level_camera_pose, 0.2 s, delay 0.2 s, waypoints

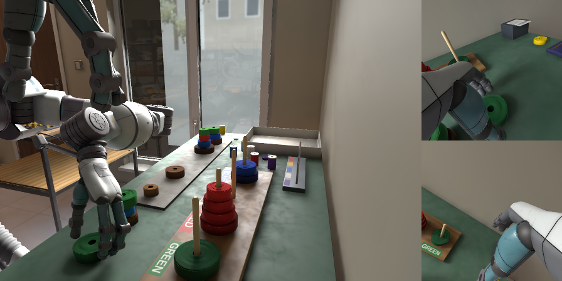R -174 32 314, 0 100 0, 94 0 -34, 119, tips 21 -14 152, 30 130 154, 6 130 155. L -257 362 489, -18 94 -28, -83 0 55, 87, tips 22 -4 153, 30 -112 155, 6 -112 154. Base. Camera 1246, 0 29 96, 100 1 0
R456508329500600500594500466119t500500500i500500500m500500500 L436591372482594472417500555087t500500500i500500500m500500500 B500500500

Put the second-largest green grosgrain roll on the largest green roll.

L436592372482594472417500555070t500497500i500511500m500509500
